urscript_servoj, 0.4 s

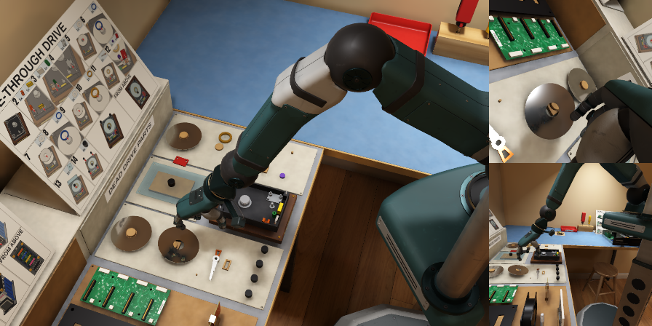R joints -60 53 103 -6 -12, 329 489 67, 5 -15 -99, 34 93 -12, 51, tips 16 1 124, 15 91 125, 6 44 74. Torso joints 740. Base. Camera -340 606 1145, 59 -19 -79, -31 -95 0
servoj([-1.0541, 0.9183, 1.8026, -0.1112, -0.2018])
rq_move(119)
set_thumb([0.016, 0.001, 0.124])
set_index([0.015, 0.091, 0.125])
set_middle([0.006, 0.044, 0.074])
set_torso([0.740])
set_base([0.000, 0.000, 0.0000])

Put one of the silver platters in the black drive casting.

servoj([-1.0888, 0.9706, 1.6872, 0.0393, -0.1725])
set_thumb([0.016, 0.002, 0.124])
set_base([0.000, 0.000, 0.0001])
